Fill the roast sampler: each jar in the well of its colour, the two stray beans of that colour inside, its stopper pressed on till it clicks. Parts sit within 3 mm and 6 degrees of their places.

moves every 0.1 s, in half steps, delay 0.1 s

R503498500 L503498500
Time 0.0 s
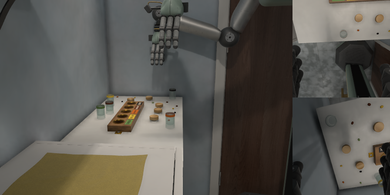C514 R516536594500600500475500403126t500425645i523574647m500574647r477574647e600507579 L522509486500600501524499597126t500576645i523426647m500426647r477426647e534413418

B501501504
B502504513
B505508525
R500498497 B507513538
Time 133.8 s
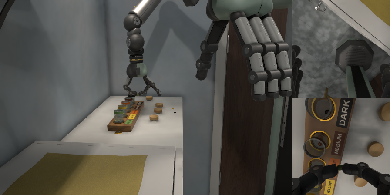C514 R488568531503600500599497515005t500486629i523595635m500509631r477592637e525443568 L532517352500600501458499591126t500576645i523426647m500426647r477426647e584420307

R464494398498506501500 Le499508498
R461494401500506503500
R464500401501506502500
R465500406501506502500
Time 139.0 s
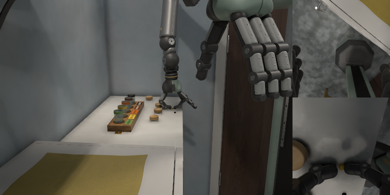C514 R529589550505600500600495506008t500486627i523602629m500511630r477602630e530444571 L532517352500600501458499591126t500576645i523426647m500426647r477426647e584421306

Rt500502501
Rt500499500i500499501m500497499
Rt500501500i500496504m500495498r500497503
Ri500494505m500495498r500494505
Ri500494505r500492506
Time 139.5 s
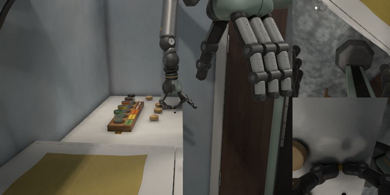C514 R529589550505600500600495506004t500487627i523601631m500508630r477601631e530444571 L532517352500600501458499591126t500576645i523426647m500426647r477426647e584421306

Ri500494505r500494505
Rt500502500i500494505m500496498r500493505
Ri500493505r500493504
Ri500497502r500496502
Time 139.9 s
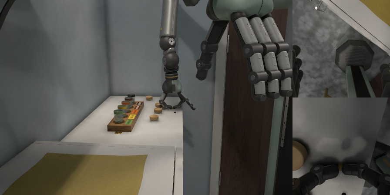C514 R529589550505600500600495506003t500487627i523595636m500508630r477594637e530444571 L532517352500600501458499591126t500576645i523426647m500426647r477426647e584421306

Rr500496503
Ri500498501r500494503
Rr500495503
R506496500t500501500m500497499r500499500
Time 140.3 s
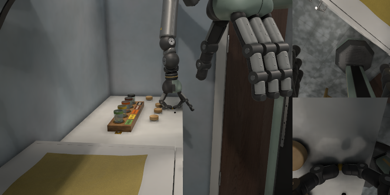C514 R529589550505600500600495506003t500487627i523590639m500508630r477587641e530444571 L532517352500600501458499591126t500576645i523426647m500426647r477426647e584421306

R506490500i500498501
R503484500i500499500r500503498
R500478500m500498499r500503498
R499468496i500502499r500504498
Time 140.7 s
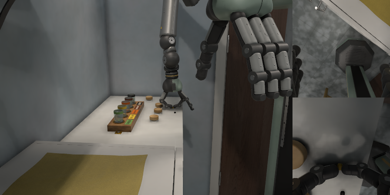C514 R529588550505600500600495506003t500487628i523587641m500508630r477586641e531442572 L532517352500600501458499591126t500576645i523426647m500426647r477426647e584421306

R493456492501502502500i500503498
R473442476501506502500i500503498r500503498
R450436458498508501500
R433444444498508501500i500502499r500502499
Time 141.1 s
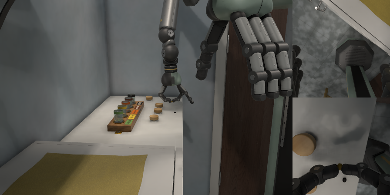C514 R527579548505600501600495504003t500487628i523590639m500508630r477590639e534436573 L532517352500600501458499591126t500576645i523426647m500426647r477426647e584421306

R423460437500508503500i500502499m500498500r500502499
R417472432500508503500
R413478430501508502500
R417486432501508502500
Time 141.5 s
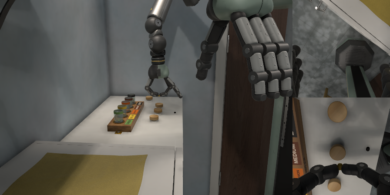C514 R510569534503600500600497498003t500487628i523592637m500508631r477592638e533436573 L532517352500600501458499591126t500576645i523426647m500426647r477426647e584421306

R415490431500510503500
R415492431500510503500
R415494431501508502500e436544455
R417496432501508502500
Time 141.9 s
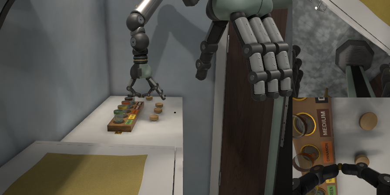C514 R491567520501600500600498491003t500487628i523592637m500508631r477592638e522446567 L532517352500600501458499591126t500576645i523426647m500426647r477426647e584421306

R422500438501508504500
R452512457
R473518476501504502500
R489514491
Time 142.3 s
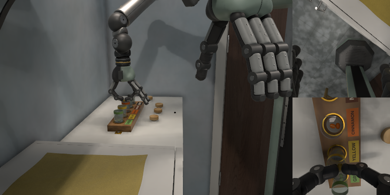C514 R475568507500600500599500486003t500487628i523592637m500508631r477592638e511454557 L532517352500600501458499591126t500576645i523426647m500426647r477426647e584421306

hold
hold
hold
R502500499
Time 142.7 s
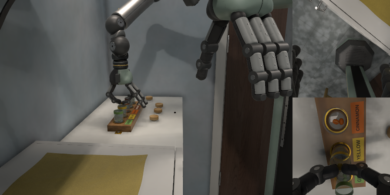C514 R474570506500600501599500485003t500487628i523592637m500508631r477592638e509455555 L532517352500600501458499591126t500576645i523426647m500426647r477426647e585421306

R502502499t500501500m500499500
Rt500499500m500501500
hold
Rt500498500m500502500
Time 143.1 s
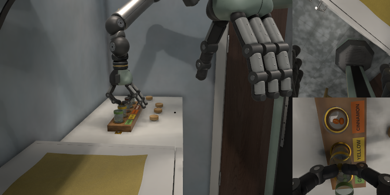C514 R473570506500600501599500485004t500487628i523592637m500508631r477592638e509456555 L532517352500600501458499591126t500576645i523426647m500426647r477426647e585421306

R504496502t500497500i500503498m500505500r500503498
R511488504t500494501i500507495m500508500r500507495
R524480509t500496501i500508494r500508494
R545482521499504498500i500506495r500506495
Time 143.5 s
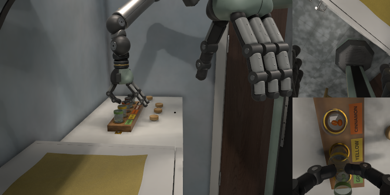C514 R475569507500600501599500485013t500483628i523597634m500514631r477597634e510455556 L532517352500600501458499591126t500576645i523426647m500426647r477426647e585421306

R570492534499506498500i500504497r500504496
R587498541499506498500
R588500543499506498500r500503497
R589504544500506497500r500502498
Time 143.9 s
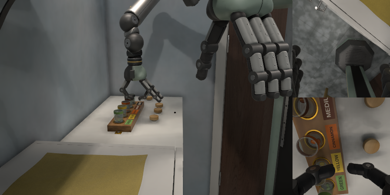C514 R490568514501600500598499481018t500481629i523601630m500517631r477599632e518449563 L532517352500600501458499591126t500576645i523426647m500426647r477426647e585421306

R591506543500506497500i500501499
R589510541499506498500
R592514544499506498500
R588520543499506498500r500503498
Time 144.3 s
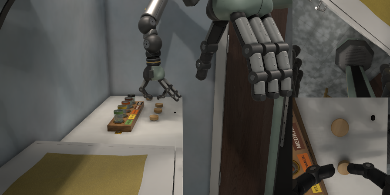C514 R509570524503600500597497477018t500481629i523602629m500517631r477598633e527442570 L532517352500600501458499591126t500576645i523426647m500426647r477426647e584421306

R584526541499506498500
R575540538499506498500r500504496
R562548531499506498500
R540546518
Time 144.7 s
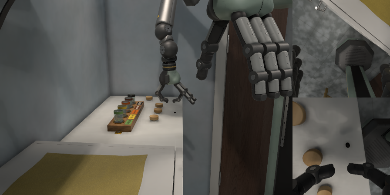C514 R528579533504600499596496471018t500481629i523603629m500517631r477601630e531440572 L532517352500600501458499591126t500576645i523426647m500426647r477426647e584421306

R521538508500502497500
R508522503
hold
hold
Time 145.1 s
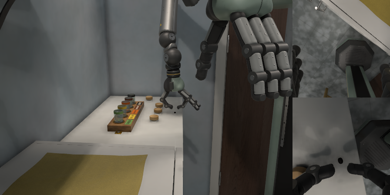C514 R530584534505600499595494471018t500481629i523603629m500517631r477602629e529444571 L532517352500600501458499591126t500576645i523426647m500426647r477426647e584421306

hold
R502514499
R502528499
R502526499
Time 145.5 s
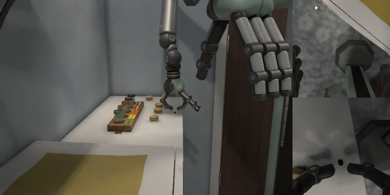C514 R530586534505600499595494471018t500481629i523603629m500517631r477602629e529445570 L532517352500600501458499591126t500576645i523426647m500426647r477426647e584421306

R500516500
R502506499
Rt500500501
hold
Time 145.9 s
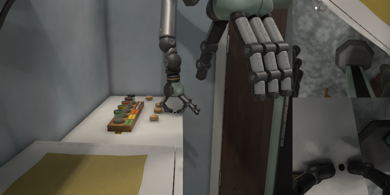C514 R530589534505600499595495470017t500482628i523603629m500517631r477602629e527448569 L532517352500600501458499591126t500576645i523426647m500426647r477426647e584421306

Rm500498500
Rt500504501m500495500
Rm500495500
R504502499500500500500m500495500
Rt500503501
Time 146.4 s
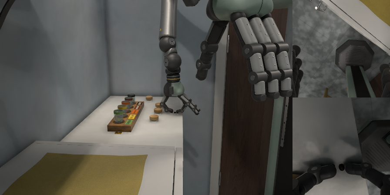C514 R530589534505600499595495470011t500485628i523603629m500513631r477602629e527448569 L532517352500600501458499591126t500576645i523426647m500426647r477426647e584421306

hold
Rt500500501
Ri500498501m500497498r500499501
Rt500501499i500494505m500494497r500495504
Ri500494505r500494505
